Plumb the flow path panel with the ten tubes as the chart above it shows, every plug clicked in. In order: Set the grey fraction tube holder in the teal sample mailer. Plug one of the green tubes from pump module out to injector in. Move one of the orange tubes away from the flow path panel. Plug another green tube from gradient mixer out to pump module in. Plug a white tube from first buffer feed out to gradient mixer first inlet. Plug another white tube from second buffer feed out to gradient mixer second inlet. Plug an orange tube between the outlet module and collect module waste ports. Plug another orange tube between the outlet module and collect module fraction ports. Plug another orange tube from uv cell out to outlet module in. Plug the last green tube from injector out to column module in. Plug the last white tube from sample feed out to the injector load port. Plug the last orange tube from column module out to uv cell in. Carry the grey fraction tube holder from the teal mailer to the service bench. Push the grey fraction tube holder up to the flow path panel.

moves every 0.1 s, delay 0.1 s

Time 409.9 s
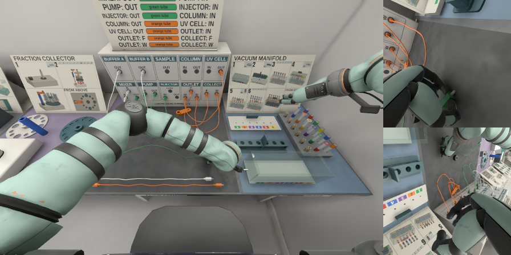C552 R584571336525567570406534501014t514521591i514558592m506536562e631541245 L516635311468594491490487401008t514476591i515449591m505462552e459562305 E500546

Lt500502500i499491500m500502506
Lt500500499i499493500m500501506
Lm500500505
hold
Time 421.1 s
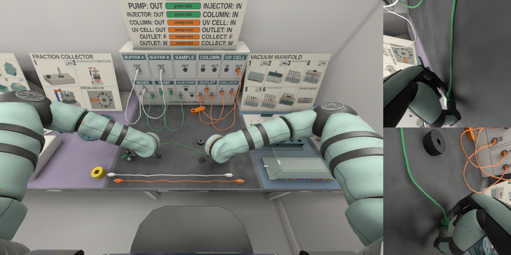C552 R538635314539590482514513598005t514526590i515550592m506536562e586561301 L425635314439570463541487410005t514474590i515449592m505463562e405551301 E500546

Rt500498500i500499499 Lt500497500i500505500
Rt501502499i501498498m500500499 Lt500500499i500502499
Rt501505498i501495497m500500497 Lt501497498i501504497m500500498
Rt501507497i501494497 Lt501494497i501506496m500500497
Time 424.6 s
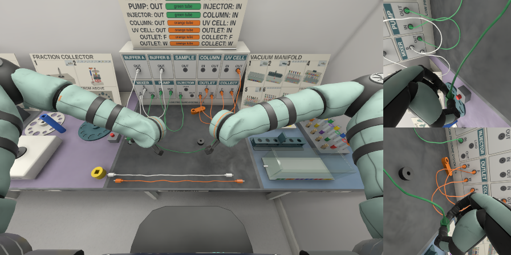C552 R534598321550586507471509595004t515527590i516548592m506538553e591540299 L442601320424564493492480402004t515473591i515452592m505462553e408531300 E500546

R495466507502484497500 L520470507497518502500
R495469508502484497500 L520473508497518502500t501491495i502509495
R496472509502484496500 L521475509497518502500t501492496i502508496
R496475509502484496500 L521478509498518502500t501491495
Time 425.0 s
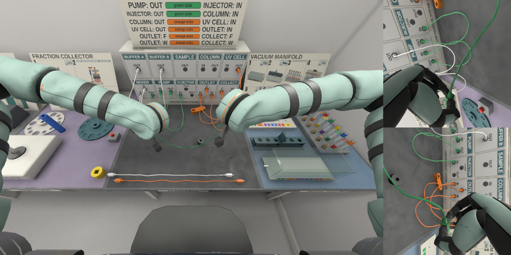C552 R532584326551583522449509586003t515527590i516548592m506538553e595535296 L451589325423562512466475409004t515473590i516452592m505462553e408528299 E500546

R495478509502484497500 L521481510498518502500t501489495i502510495
R495481510502484497500 L521484510497518502500t501488494i501511494
R496484511502484497500 L522486511497518501500t501486493i500513492
R496487511502484497500 L522488512497518501500t502485492i498513491
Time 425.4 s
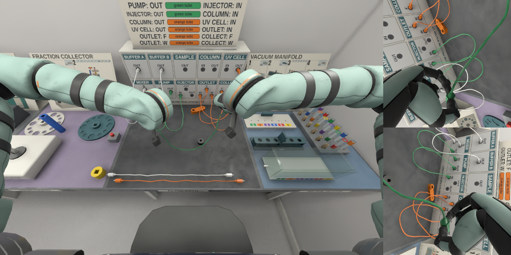C552 R530577331548581535432509573003t515527590i516548592m506538553e598536294 L460584330426561528446471421003t514473591i520452592m505462553e408530300 E500546

R496490511502484496500 L521490512498518502500t503484491i499514490
R495491512502484496500 L522492512498519502500i501514491
R495494513502483497500 L522494513497519502500
R495496513503483497500 L522496513497518502500
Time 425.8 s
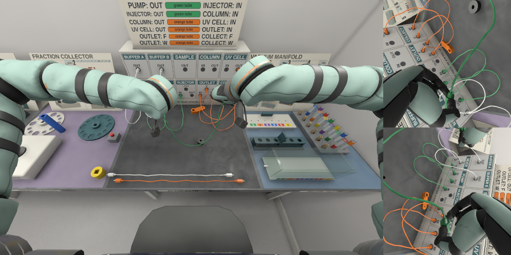C552 R527574337542577548417512554003t515527590i516548592m506538553e601539293 L470580336434561545427465441003t515473591i515452592m505462553e409535301 E500546

R496497513503484497500 L522497514498518501500
R496498514502484497500 L522498514498519501500e505520504
R495499514502484497500 L522499514498519502500e506518504
R495499514502484496500 L522499514498518502500
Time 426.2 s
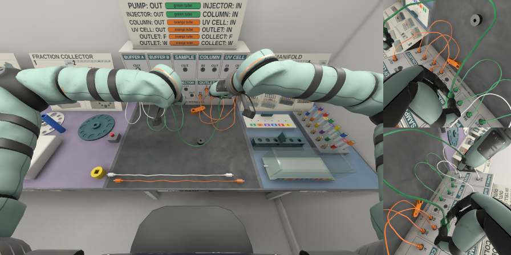C552 R525574344532574559407515532003t515527590i516548592m506538553e603543292 L480580344447561559415461464003t516473591i515452592m505462553e411541303 E500546

R496499513502483496500 L522498514497519501500
R496499513502484497500 L522499514497519501500
R496498512502486497500 L520498513498517501500
R496499510502488498500 L517498512499515501500
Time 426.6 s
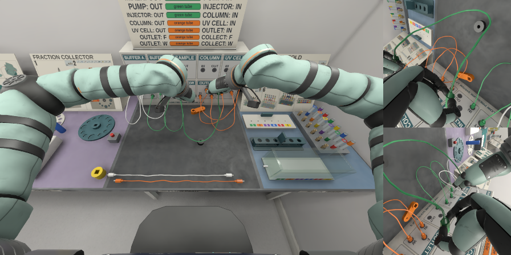C552 R523574351521571567402519510003t515527590i516548592m506538553e603546292 L491581351463563568410458490003t516473591i515452592m505462553e415545305 E500546

R497499507502491499500 L512499508499511501500
R498498503501494499500 L507499504499506501500
R499498500 L503498501500503500500t501485492i503512493
Lt500490495i502508496m500500499
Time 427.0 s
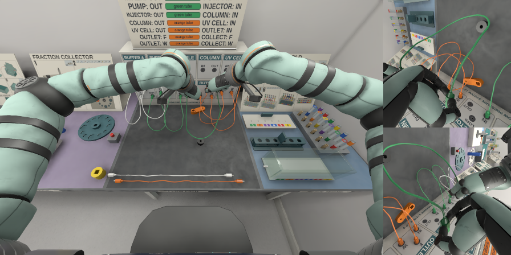C552 R522574353515570570402520501003t515527590i516548592m506538553e602547292 L495581354470564571410457501003t516473591i515452592m505462553e417547305 E500546

Lt499492496i501506497
hold
Li501507496
hold
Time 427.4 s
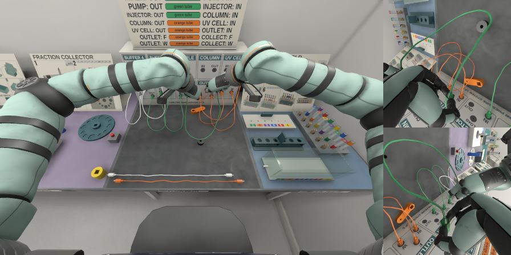C552 R522574353515570570402520501003t515527590i516548592m506538553e602547292 L495581354471564571410457501003t515473591i515452592m505462552e417547305 E500546

hold
hold
hold
hold
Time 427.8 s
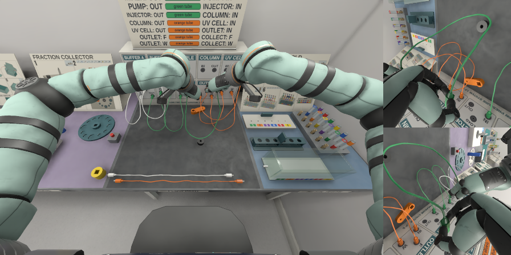C552 R522574353515570570402520501003t515527590i516548592m506538553e602547292 L495581354471564571410457501003t515473591i515452592m505462552e417547305 E500546

hold
B501500500
B510500500
L499499499 B522499500
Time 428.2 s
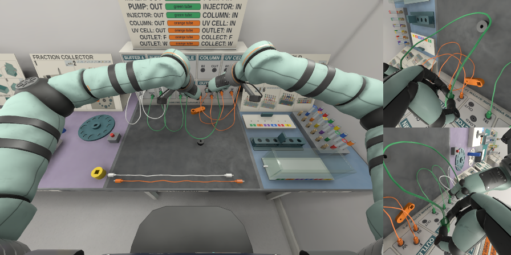C551 R522573354515569571402520501003t515527590i516548592m506538553e602547293 L495580354471563572410457501003t515473591i515452592m505462552e417547307 E500546

B530498500
B528499500
B517499500
hold
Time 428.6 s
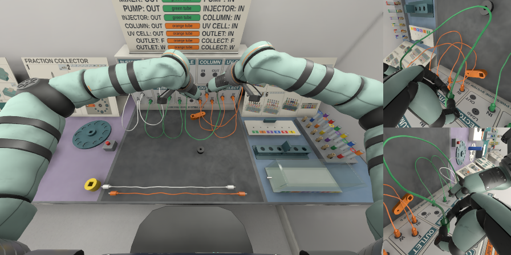C552 R522575352515571569402520501003t515527590i516548592m506538553e602547288 L495582353470565570410457501003t515473591i515452592m505462552e417546302 E500546

R499491486
hold
hold
hold
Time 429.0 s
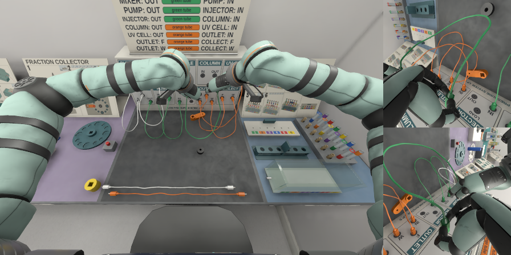C551 R522573353515569571402520501003t515527590i516548592m506538553e603547294 L495580354471563572410457501003t515473591i515452592m505462552e417547308 E500546

hold
hold
hold
hold
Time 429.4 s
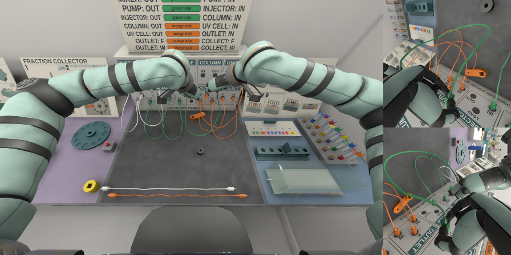C552 R522574353515570570402520501003t515527590i516548592m506538553e602547292 L495581353471564571410457501003t515473591i515452592m505462552e417547305 E500546

hold
hold
hold
hold
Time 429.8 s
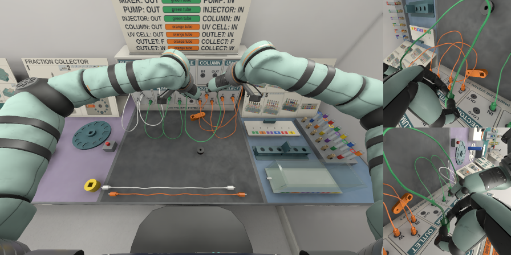C552 R522574353515570570402520501003t515527590i516548592m506538553e602547292 L495581354471564571410457501003t515473591i515452592m505462552e417547305 E500546

hold
hold
hold
hold
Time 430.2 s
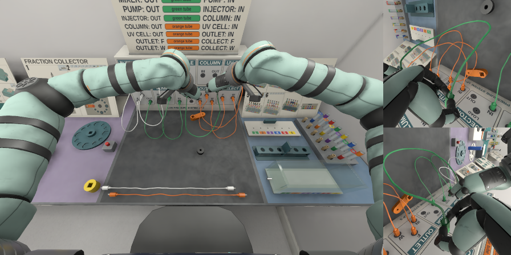C552 R522574353515570570402520501003t515527590i516548592m506538553e602547292 L495581354471564571410457501003t515473591i515452592m505462552e417547305 E500546

hold
hold
hold
hold
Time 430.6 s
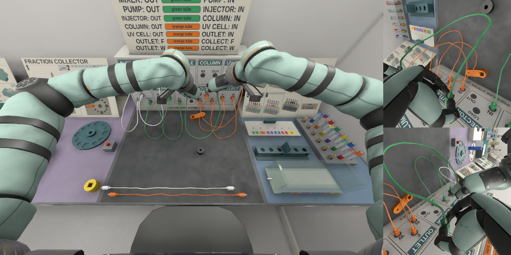C552 R522574353515570570402520501003t515527590i516548592m506538553e602547292 L495581354471564571410457501003t515473591i515452592m505462552e417547305 E500546

hold
hold
hold
hold
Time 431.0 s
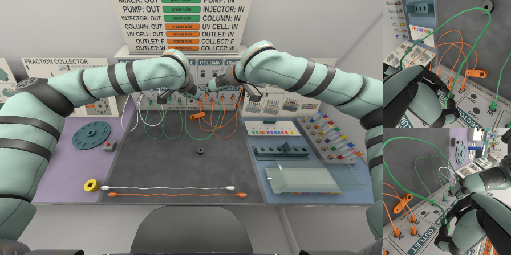C552 R522574353515570570402520501003t515527590i516548592m506538553e602547292 L495581354471564571410457501003t515473591i515452592m505462552e417547305 E500546

hold
hold
hold
hold
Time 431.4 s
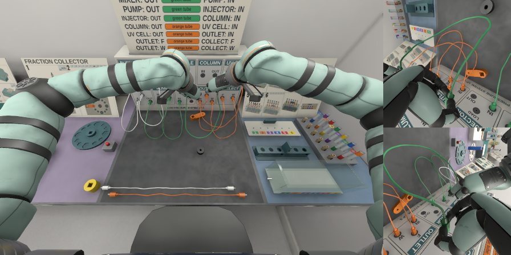C552 R522574353515570570402520501003t515527590i516548592m506538553e602547292 L495581354471564571410457501003t515473591i515452592m505462552e417547305 E500546

hold
R499499499 L501503499
R498498499 L502510499502500500500
R498498499 L504520499505500500500
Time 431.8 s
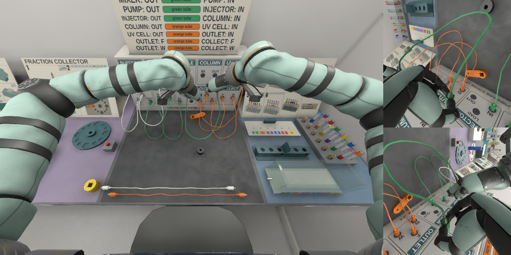C552 R522574353515570570402520501003t515527590i516548592m506538553e602547292 L495584354471562572410457500003t515473591i515452592m505462552e418548306 E500546

R498498500 L506529499508500500500
R498498500 L506538502510500500500
R497498499 L506542508510500500500
R496498500 L505540517506500500500t502491496i502509495
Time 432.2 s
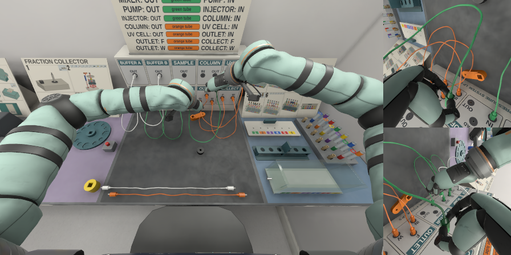C552 R521574354515570570402520501003t515527590i516548592m506538553e601547293 L498601357470552580410458494003t515473591i515452592m505462552e420561305 E500546

R496498500501500499500 L503536526t502489495i502510494
R497499500 L501532532498501500500t502488494i502511493
R497499500 L500528534494501500500t501486493i501513492
L499520533491500499500t501485492i502514491
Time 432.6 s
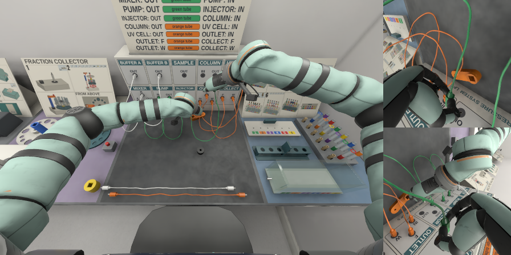C552 R520574354516569571402521501003t515527590i516548592m506538553e600547294 L499616371470557577410457497003t515473591i516452592m505462552e427568305 E500546

R498498499 L499512529491500499500t502484491
L500505521493500500500i502515490
R498498499 L499500513
L499497506499500499500t502486493i502513492
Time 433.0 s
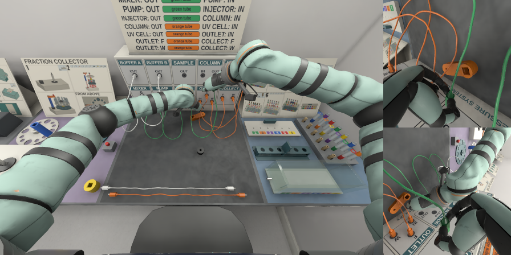C552 R519574354516569571402521501003t515527590i516548592m506538553e599547294 L499619379470563571410457500003t515473591i515452592m505462552e435567306 E500546

Lt500490495i502510494
L499498499t500492496i502509496
hold
hold
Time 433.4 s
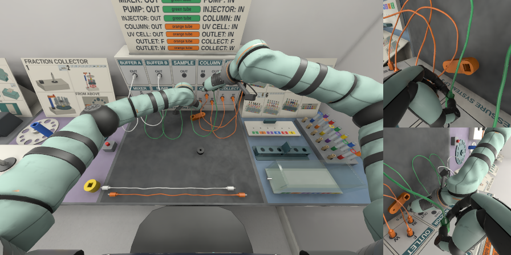C552 R519574354516569571402521501003t515527590i516548592m506538553e600547294 L499619380471564571409458501003t515473591i516452593m505462552e435567306 E500546

hold
hold
L499498501
L499498504
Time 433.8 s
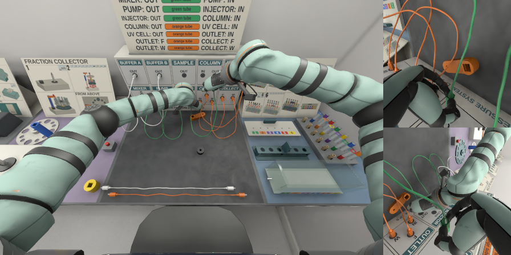C552 R519574354516569571402521501003t515527590i516548592m506538553e599547294 L499619380471564571409458501003t515473591i517452593m505462552e435567306 E500546

L499498504
L499498502
L499498502
L499498502
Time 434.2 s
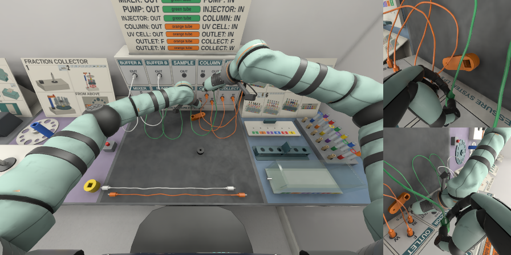C552 R519574354516569571402521501003t515527590i516548592m506538553e599547294 L499618382471564571409458501003t515473591i517452593m505462552e437566306 E500546

L499498502
L499498502
L499498502t500490495i500510494
L499498502501500500500t500488494i501511493
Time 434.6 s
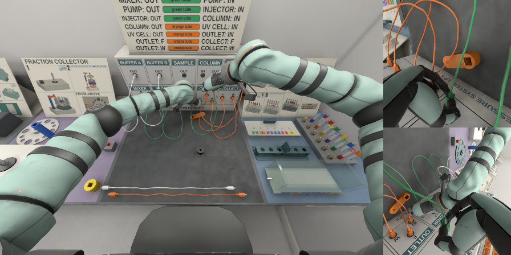C552 R519573354516569571402521501003t515527590i516548592m506538553e599547295 L499618383471564571409458501004t515473591i515452592m505462552e438566307 E500546

L499498502504502500500t501486493i503513492
L498498502509504500500t501485492i503514491
L498499501513506500500t501483491i503515490
L498499501515507500500i504516490
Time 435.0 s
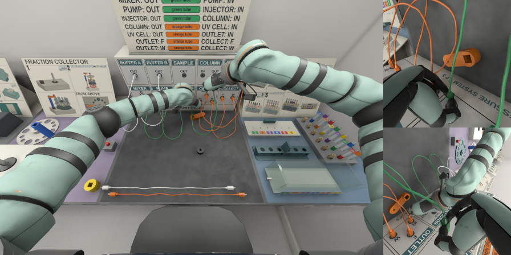C552 R519574355516569571402521501003t515527590i516548592m506538553e599547295 L499618384475555580409458501003t516473591i516452592m505462552e434568306 E500546

L498499501515507500500
L498499501515507500500i503516490
L498499500514506500500
L498499500511505500500
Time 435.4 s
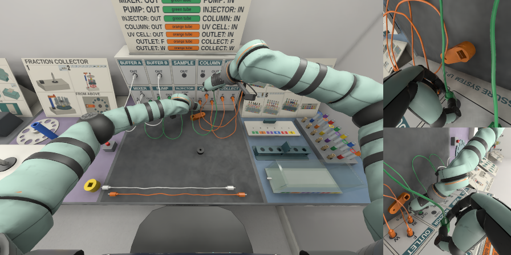C552 R519574355516569571402521501003t515527590i516548592m506538553e599547295 L500617384484536592409458501003t517473591i515452592m505462552e429574304 E500546

L498498501507503500500
hold
L499498501
hold
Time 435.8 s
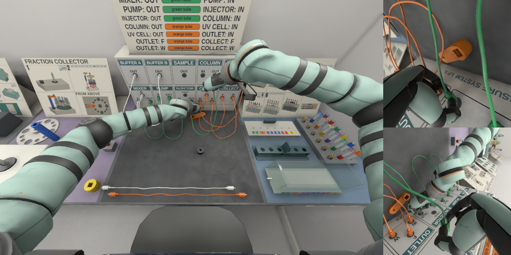C552 R519574354516569571402521501003t515527590i516548592m506538553e599547295 L500617384486531594409457501003t517473591i516452592m505462552e427576303 E500546

hold
L498498501500501500500t501480489i504518487m500500501
L497498501499502500500t502474482i506523480
L497498503499502500500i506524479
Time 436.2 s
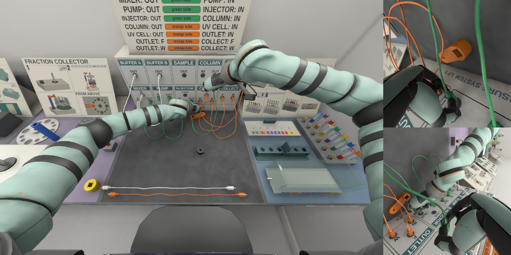C552 R519574354516569571402521501003t515527590i516548592m506538553e599547295 L499617384488532594409458503003t517473591i515452592m505462553e427575303 E500546

L498499504t502473481
L498499505
L498499506500500501500
L498499507500500508500
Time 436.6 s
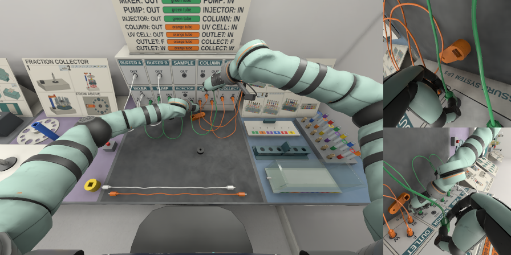C552 R519573355516569571402521501003t515527590i516548592m506538553e599547295 L500617385489532594410457504003t517473591i515452592m505462553e427574304 E500546

L498500507500500515500
L498500506500500518500
L498500507501499519500
L498500506501499519500
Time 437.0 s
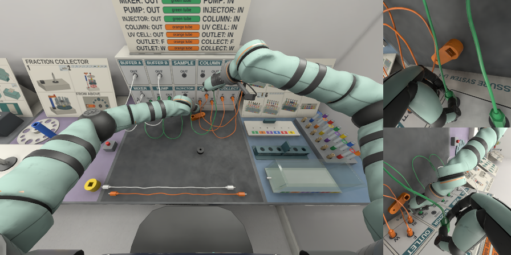C552 R519574355516569571402521501003t515527590i516548592m506538553e599547295 L499618386481527594423436503003t517473591i515452592m505462553e434569306 E500546

L498499504500500517500
L498498503500500511500e515490503
hold
hold
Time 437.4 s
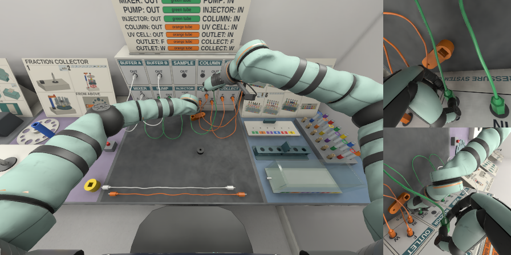C552 R519574355516569571402521501003t515527590i516548592m506538553e599547295 L499618386477524594435424503003t517473591i515452592m505462553e439566307 E500546

hold
hold
L499499499
hold
hold
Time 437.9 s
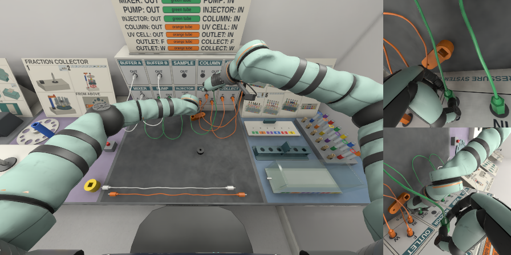C552 R519574354516569571402521501003t515527590i516548592m506538553e599547294 L499618386477524594435424503003t517473591i515452592m505462553e439566307 E500546

hold
L499498499
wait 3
Lt500480487i504519487
Lt500493497i501506497
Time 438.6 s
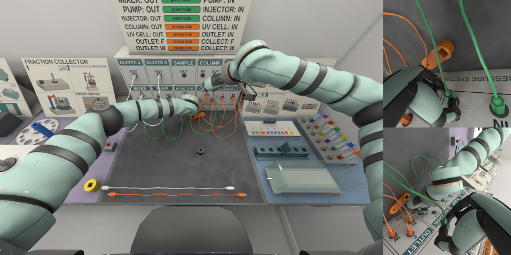C552 R519574354516569571402521501003t515527590i516548592m506538553e599547294 L499618385477524594435424503003t517473591i515452593m505462553e439566306 E500546

Lt500501500i500499500
Lt500502500
Lt500503500i500498500
Lt500503500i500498500
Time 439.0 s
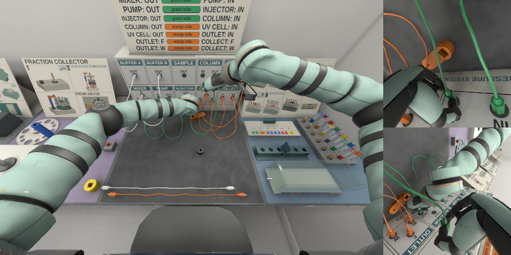C552 R519574354516569571402521501003t515527590i516548592m506538553e599547294 L499618385477524594435424503005t517474591i515451593m505462553e438566307 E500546

Lt499506499i499493499m500500502
L500498498t498503499m500500505
Lt498500499i499496499m500501506
Li500499500m500501506
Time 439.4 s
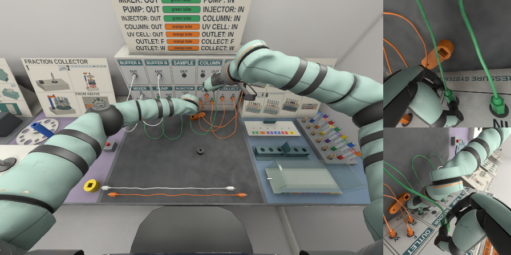C552 R519574354516569571402521501003t515527590i516548592m506538553e599547294 L499618385477524594435424503013t516479590i514445592m505463556e439566306 E500546

hold
Lm500500503
L499499499
L498499501500500498500
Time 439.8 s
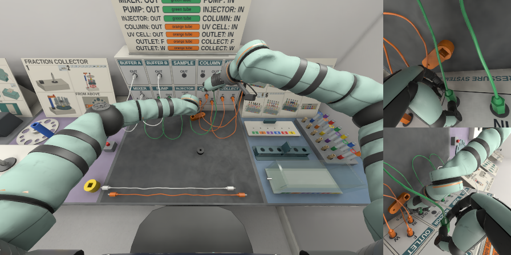C552 R519574354516569571402521501003t515527590i516548592m506538553e599547294 L499618385477524594434425503011t515477590i514444592m505464562e439566306 E500546

L498498502500500496500
L498498498500499493500
L498499494500499489500
L498499492501500485500
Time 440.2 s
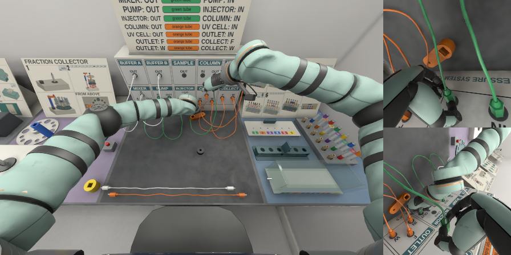C552 R519574354516569571402521501003t515527590i516548592m506538553e599547294 L499618385479526594427432503011t515477590i514444592m505464562e435567306 E500546

L498498491501500483500
L498498490500499483500
L499499491500499485500
L499499494501500490500
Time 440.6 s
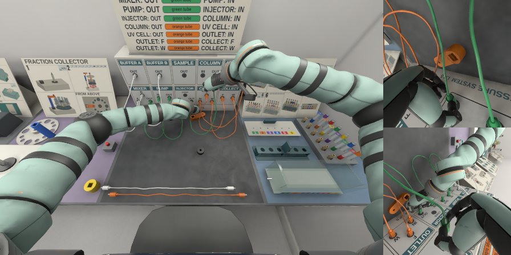C552 R519574354516569571402521501003t515527590i516548592m506538553e600547294 L499618382485531594412452501011t515477590i514444592m505464562e427573303 E500546

L499499497501500494500
hold
hold
L499498498t499497501i500504500
Lt500495501i501505500
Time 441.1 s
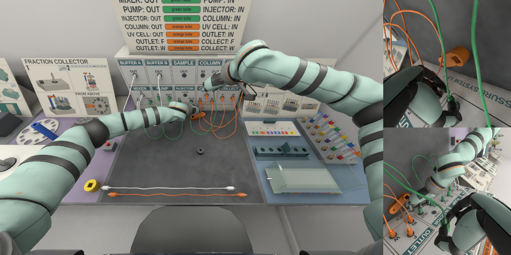C552 R519574354516569571402521501003t515527590i516548592m506538553e599547294 L499618381486531594410457501010t515476590i514445592m505464562e425575302 E500546

Lt500496500i501505500
L499499499t500497500i500504500
hold
L499498500i500501500
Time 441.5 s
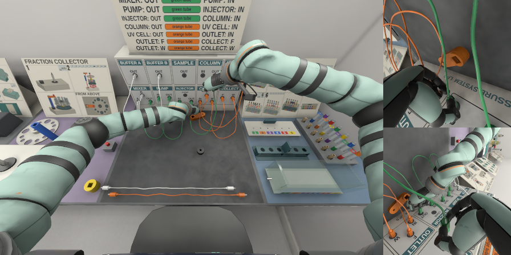C552 R519574354516569571402521501003t515527590i516548592m506538553e600547294 L498618381486531594410457501003t515472591i515450592m505464562e425575302 E500546

L500498501t500498500
L500498502t500498498i501505498
L500497501t501495496i502508496m500500497
L500496501t501498498i501506498
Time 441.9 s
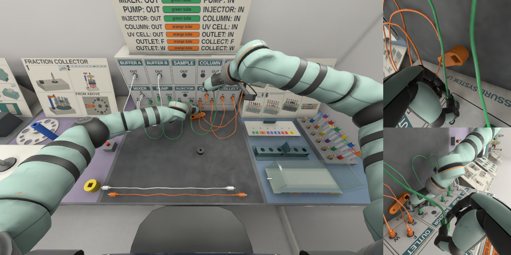C552 R519574354516569571402521501003t515527590i516548592m506538553e600547294 L499618382486531594410457501001t515471590i516452591m505464562e425575303 E500546

L500497502t500496498
L500498502m500500497
L499498503
L499498504m500500497
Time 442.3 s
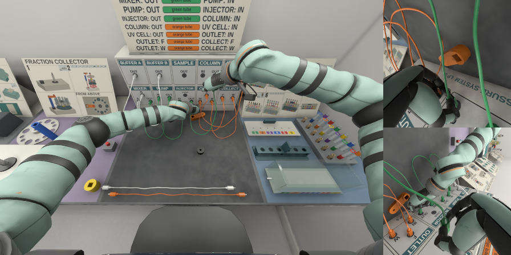C552 R519574355516569571402521501003t515527590i516548592m506538553e600547295 L499618382486531594410457501002t515472590i516453591m505463558e426574303 E500546

L499499505t500496499i500503499m500500497
L498499506
Lm500499498
hold
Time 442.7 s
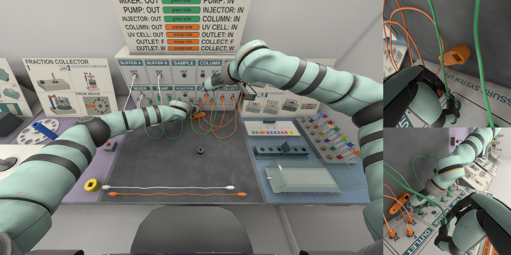C552 R519574355516569571402521501003t515527590i516548592m506538553e599547295 L499618383486531594410457501002t515473590i516454590m505463555e426574304 E500546

Lt500494498m500499499
Li500503500m500500499
L498499505m500500499
Lt501494497
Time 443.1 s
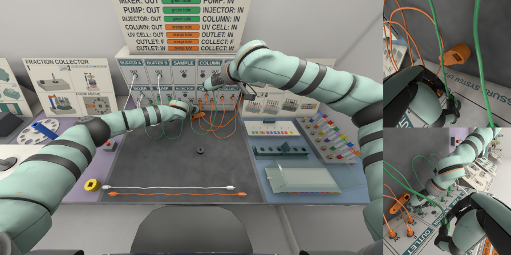C552 R519574355516569571402521501003t515527590i516548592m506538553e599547295 L499618383487531594410457501002t515473590i516454589m505462553e426574304 E500546

hold
hold
Lt501493497i501504500
Lt501491496i501505500
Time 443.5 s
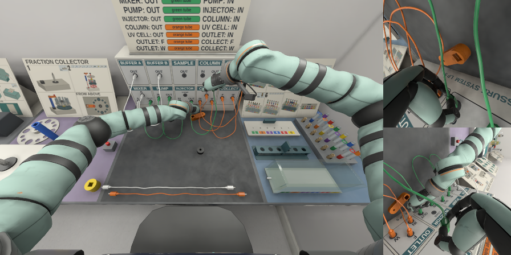C552 R519574355516569571402521501003t515527590i516548592m506538553e599547295 L499618383487531594410457501003t515473590i516454589m505462553e426574304 E500546

L498498506
L497499507
L497499508
hold
